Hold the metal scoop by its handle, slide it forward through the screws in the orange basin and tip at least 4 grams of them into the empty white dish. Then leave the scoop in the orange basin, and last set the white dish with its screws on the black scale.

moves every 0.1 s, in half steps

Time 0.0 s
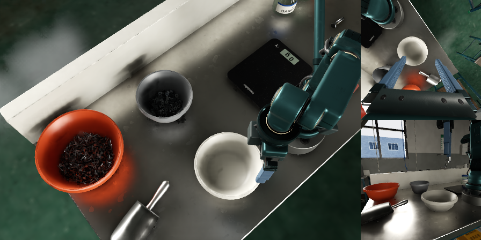C565 R539672306500600500491500400080

hold
R494506499499504498500
R486516498498512494500
R468538497495528487500
R445560498490548477500
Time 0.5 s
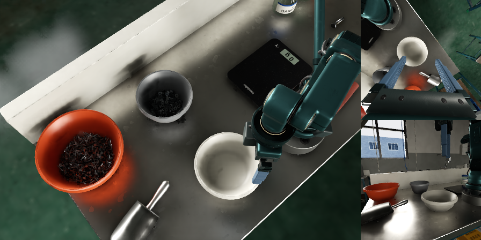C565 R537674306503600498486499401080

R422582498479570470500
R406598497470588465500
R396602497462600461500
R395598499458606462500
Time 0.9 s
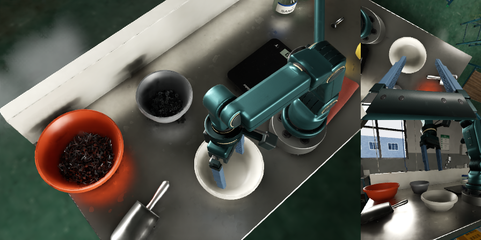C565 R523689305517597480445493417080

R397588502456608463500
R401578504454610465500
R404570507455610462500
R407564507456610460496
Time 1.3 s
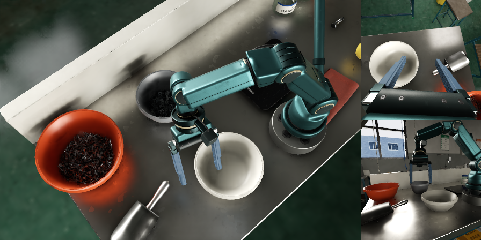C565 R507702306514583447406494465080

R412558511458606459500
R417554511461600460488
R423552512462592461500
R430552511466582463496
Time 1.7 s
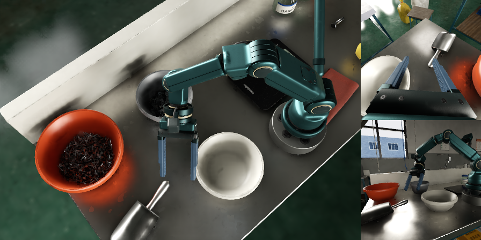C565 R494711307495567426403515520064

R445546510473568468500
R459536509479550476500
R475522507488532484500
hold
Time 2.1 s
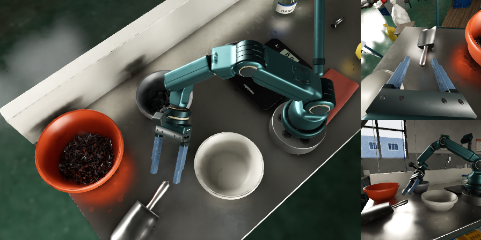C565 R486718309479558421418534546060

R494504502
R498502501500502500500
hold
R500500500
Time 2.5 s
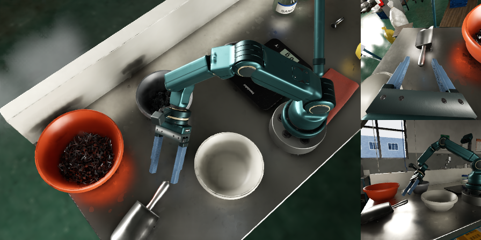C565 R486718309478558421420535548060

R499502498500500500496
R499510496502504499500
R500522490502506499487
R501538482503510498500
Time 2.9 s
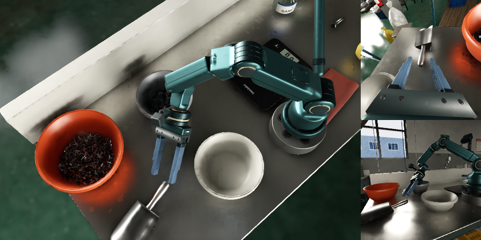C565 R485720309477558422421535550047

R499550476503510495493
R498550471503510495500
R496542472502506496495
R496532475
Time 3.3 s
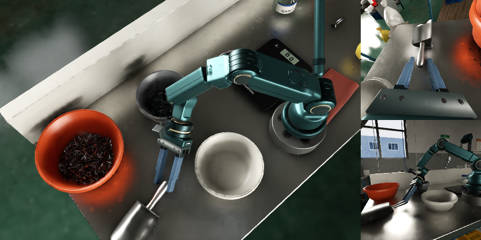C565 R485727304474560424424536554035

R494524479
R495514487
hold
R498504497500500500465
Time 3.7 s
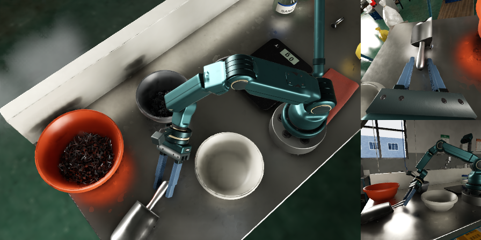C565 R484730302474560424425536555034

hold
hold
hold
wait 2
R502486499
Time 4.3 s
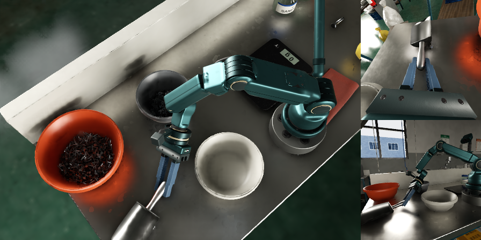C565 R484730302474560424424536555021

R500468500
R487438510503496510500
R470416523507492522500
R438406554516486543500
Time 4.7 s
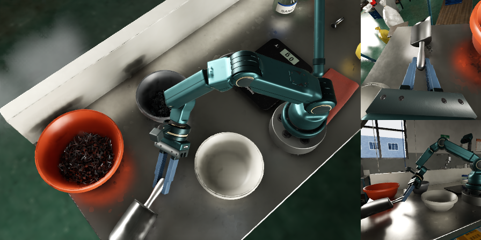C565 R483723303473560425422532554021

R412406582530482561500
R392410605541482572500
R386414617551486575500
R386416627559492576500
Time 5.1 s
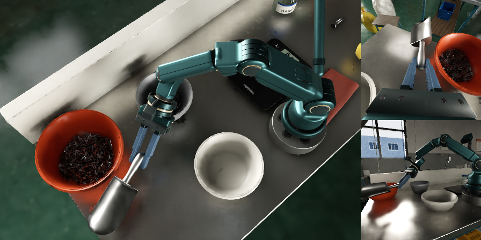C565 R468708318459563434412493548021

R388418633568494574500
R393420639577496572500
R398422638584496569500
R409434630588494561500
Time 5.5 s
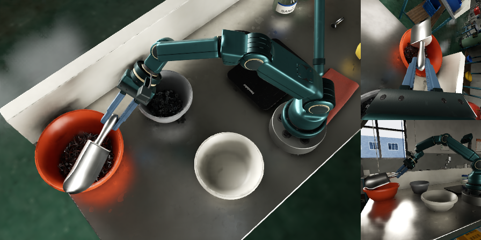C565 R451696340436564458424443531021

R423448613585492550500
R443464586570492537500
R462476558550494525500
R477488533530496515500
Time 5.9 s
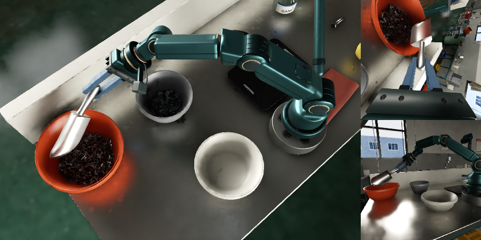C565 R441688355422560481439421499021

hold
R495498504
hold
hold
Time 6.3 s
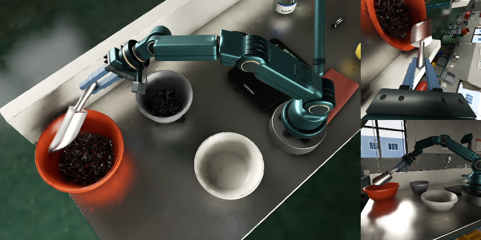C565 R439688357421559485441419493021

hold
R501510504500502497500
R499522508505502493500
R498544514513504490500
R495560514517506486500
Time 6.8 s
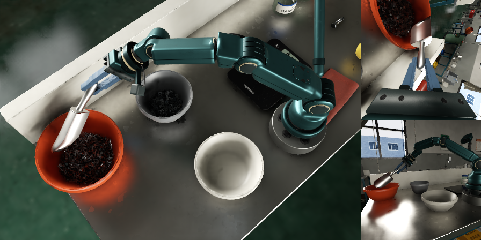C565 R439692359423563488438422491021

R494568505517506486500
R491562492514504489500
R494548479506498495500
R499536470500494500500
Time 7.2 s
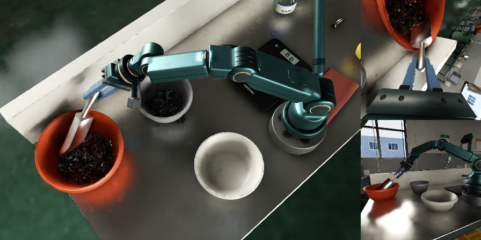C565 R438701357426567494434426487021

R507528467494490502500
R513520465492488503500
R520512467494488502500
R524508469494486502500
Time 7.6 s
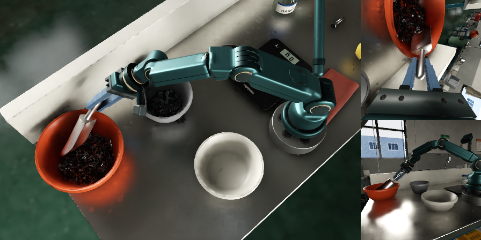C565 R440705352425565487436424486020

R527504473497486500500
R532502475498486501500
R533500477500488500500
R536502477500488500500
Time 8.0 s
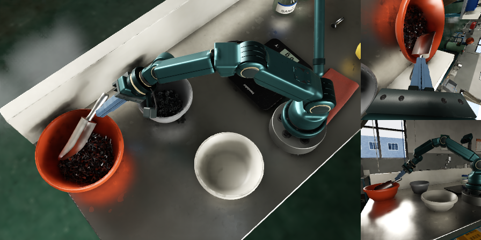C565 R445705348426564481438424482000

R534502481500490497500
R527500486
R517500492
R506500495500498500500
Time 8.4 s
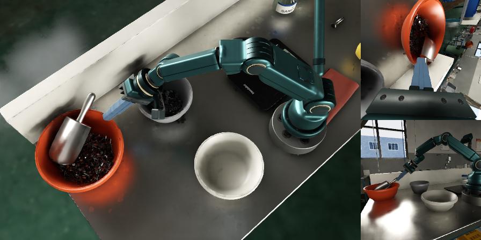C565 R449705346427565478438424480000

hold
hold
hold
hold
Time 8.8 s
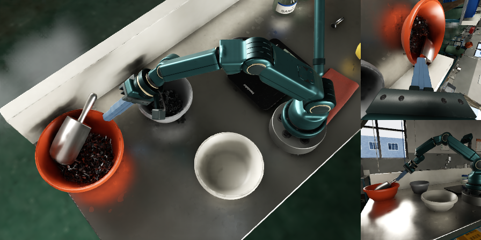C565 R449705345427565478438424479000

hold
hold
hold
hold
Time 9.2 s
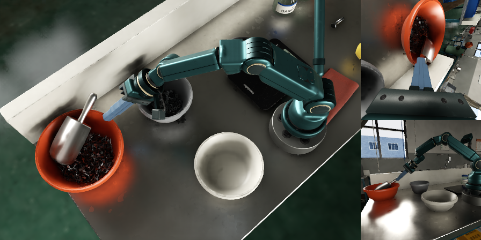C565 R449705345427565478438424479000

hold
R496498511498500501513
R490494523497498502540
R483484546492494506540
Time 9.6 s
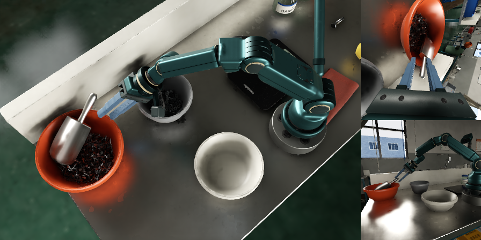C565 R448705347427564478439424480028

R476472564491486512522
R475462575494476522500
R475462575497468532500
R476484560497466538500
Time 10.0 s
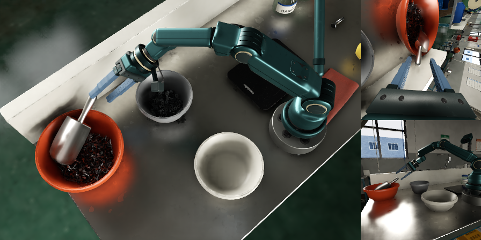C565 R444700359424555465451416475050

R474508538494470538500
R474524515494480528500
R477526500
R485518497498496507500
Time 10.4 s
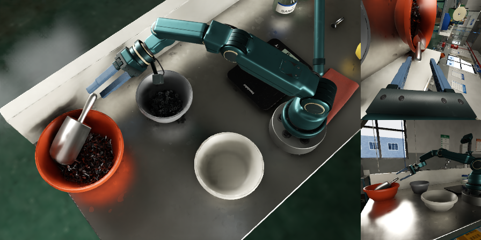C565 R440703362421542455467409473050

hold
hold
hold
hold
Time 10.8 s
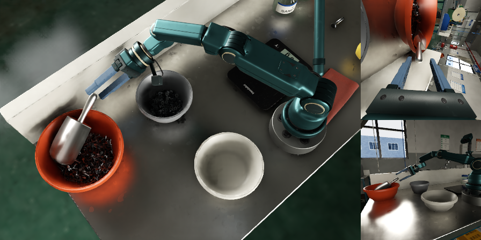C565 R440703362421541455468409473050

hold
hold
hold
hold
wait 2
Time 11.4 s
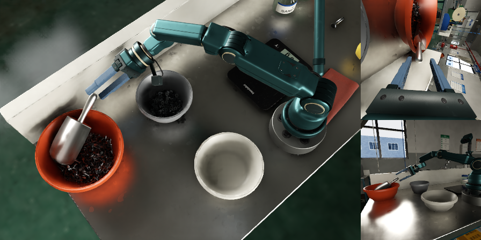C565 R440703362421542455467409473050

hold
hold
R491508495502500499497
R480516488502500499490
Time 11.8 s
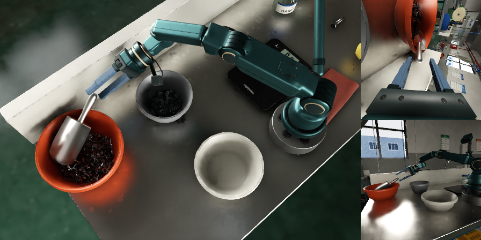C565 R439704361421542455467409473047

R470526481
R464528477502500499496
R466526479
R472520484
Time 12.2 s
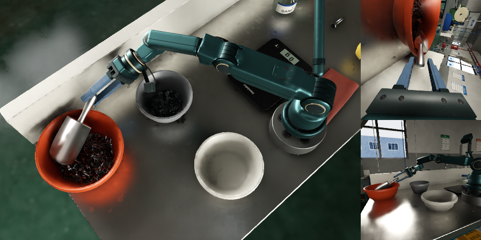C565 R434708358422543455467410472036

hold
hold
hold
R499500498501500502464
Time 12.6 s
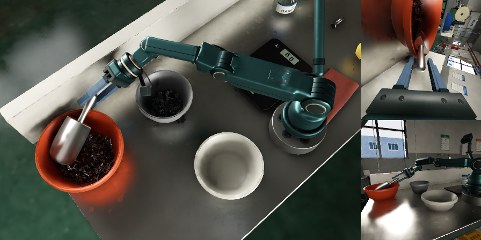C565 R432709357422543455467410472036

hold
hold
hold
hold
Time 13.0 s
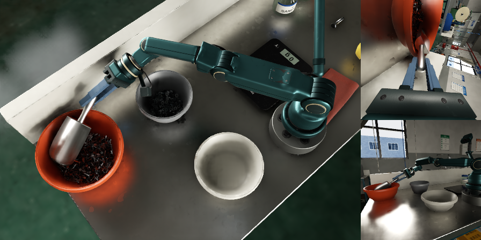C565 R432709357421543455467410472021

hold
R500496500
R498486501
R500470500499502498500
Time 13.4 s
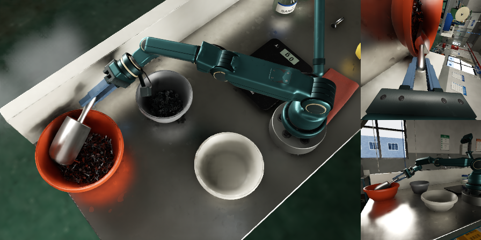C565 R432709357421543456467410472021

R505454496491504492500
R511444491481510482500
R519454485466518466500
R525470480452528451500
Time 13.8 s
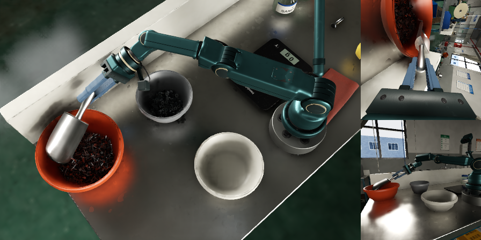C565 R433701356423546455458411481021

R531490478440534440500
R534502476437540435500
R537506473437544432500
R537504473440548430500
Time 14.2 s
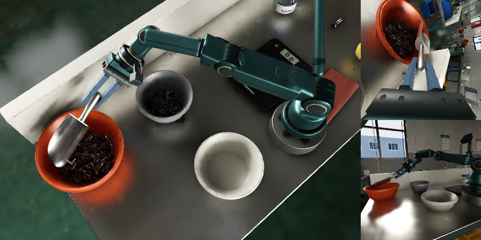C565 R439700352431555453431430520021

R540500474443550430500
R540496474449552431500
R543494471451554431500
R545494467453556430500
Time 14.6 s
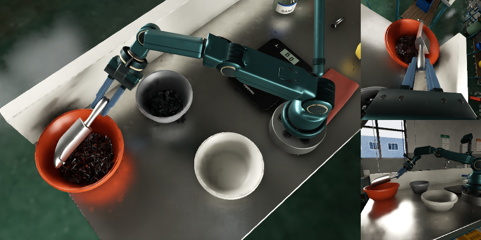C565 R445700348441566453423471556021

R549496459455558429500
R553498454457558429500
R554502453461558431500
R553502454467554435500
